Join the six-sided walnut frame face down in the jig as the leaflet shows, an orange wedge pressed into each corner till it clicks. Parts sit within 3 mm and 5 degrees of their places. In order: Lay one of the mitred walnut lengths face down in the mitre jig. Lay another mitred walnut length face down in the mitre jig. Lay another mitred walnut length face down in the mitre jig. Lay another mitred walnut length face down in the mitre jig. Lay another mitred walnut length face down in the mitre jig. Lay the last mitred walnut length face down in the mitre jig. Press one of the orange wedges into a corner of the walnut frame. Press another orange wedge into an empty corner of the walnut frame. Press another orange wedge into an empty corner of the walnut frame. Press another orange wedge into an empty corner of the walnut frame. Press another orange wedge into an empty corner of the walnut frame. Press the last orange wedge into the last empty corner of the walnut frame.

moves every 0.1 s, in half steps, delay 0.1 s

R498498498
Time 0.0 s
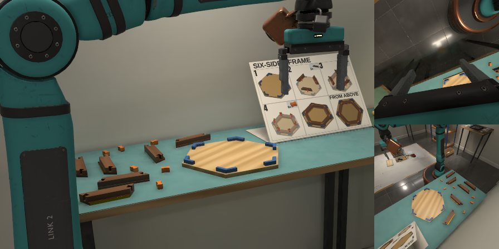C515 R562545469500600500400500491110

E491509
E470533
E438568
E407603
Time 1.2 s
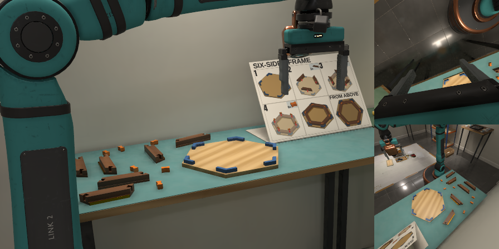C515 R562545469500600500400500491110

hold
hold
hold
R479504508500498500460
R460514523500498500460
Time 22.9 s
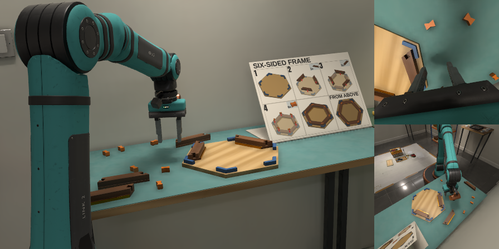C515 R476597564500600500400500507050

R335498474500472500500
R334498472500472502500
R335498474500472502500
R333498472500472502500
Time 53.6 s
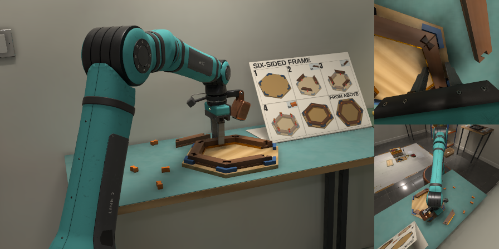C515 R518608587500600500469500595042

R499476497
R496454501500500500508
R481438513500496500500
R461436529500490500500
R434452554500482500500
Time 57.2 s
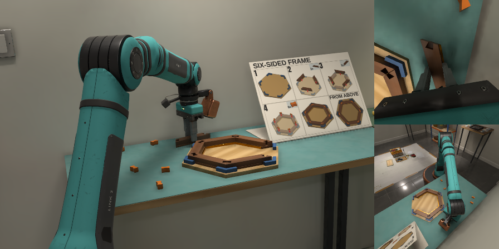C515 R495609607500600500449500586029

R536418466500486500500
R563432442500474500500
R585456423500466500500
R603476407500458500500
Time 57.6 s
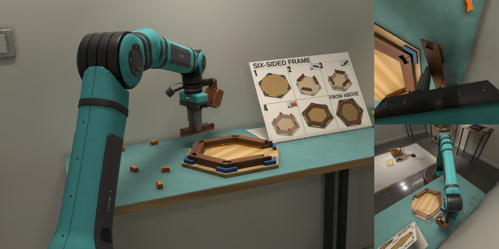C515 R501599602500600500443500582029

R613490397500454500500
R618496395500452500500
R621496391500450500500
R620496391499450499500
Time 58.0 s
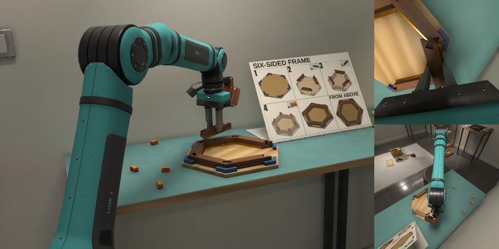C515 R517598587499600500425499566029

R622496390499450498500
R621496390500450497500
R620498391499452498500
R613500398500454500500
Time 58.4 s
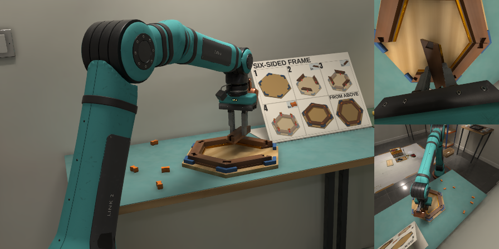C515 R536598571500600500411500545029

R601504409500458500500
R580510425500466500500
R558514445499476498500
R534510466499486498500
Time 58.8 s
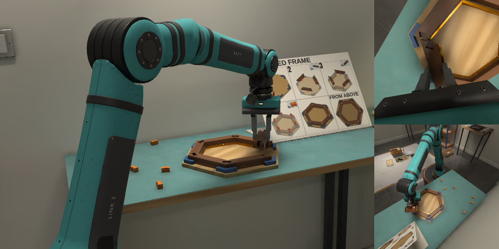C515 R551599558499600500403499525029

hold
R506500492
hold
hold
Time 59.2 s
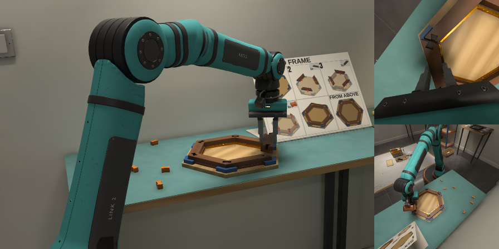C515 R554600555500600500402500521029

hold
R498498498
R498502498
R498506498
R497510497
R497512497500498500500
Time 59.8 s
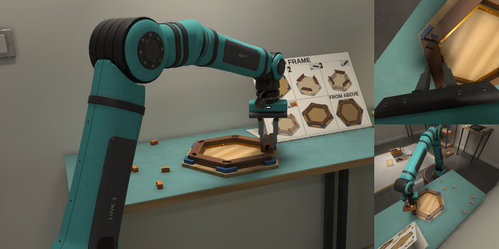C515 R554601555500600500402500521029

R497514497
R496514499
R494514499
R494512499
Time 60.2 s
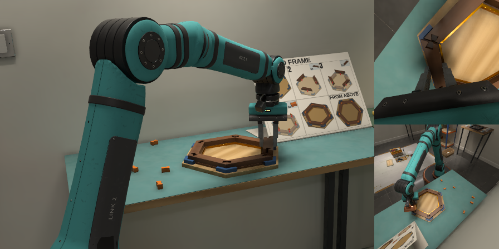C515 R554603555500600500402500520029

R496512499
R498512498
R498512498
R500512498
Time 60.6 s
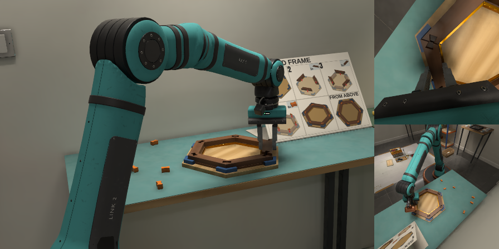C515 R553605555500600500402500520029

R500508498
R500504498500500500515
R500502498500500500513
hold
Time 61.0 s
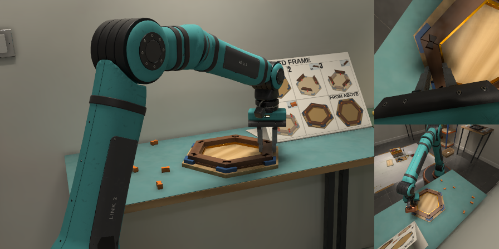C515 R553607555500600500402500520037

hold
hold
R498496498
hold
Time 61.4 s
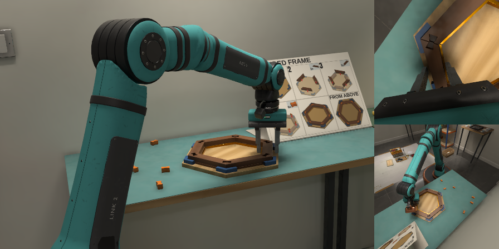C515 R553608555500600500402500520042

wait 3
R498476498
R495454497
R476436493502498500500
R449432488502494500500
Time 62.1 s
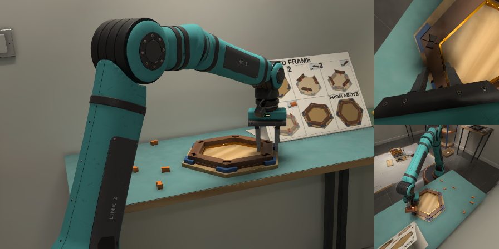C515 R553606555500600500402500520042

R412448481500492500500
R383468476500488500500
R360486471500486500500
R348494467500484500500
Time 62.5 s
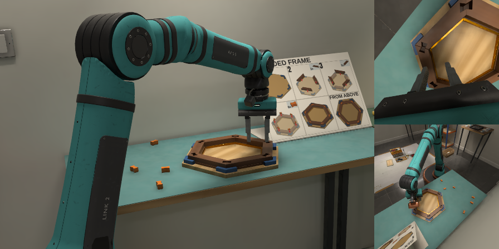C515 R543598553500600500401500517042

R341496466500484500500
R336496465500484500500
R335496466500484500500
R336498464500484500500
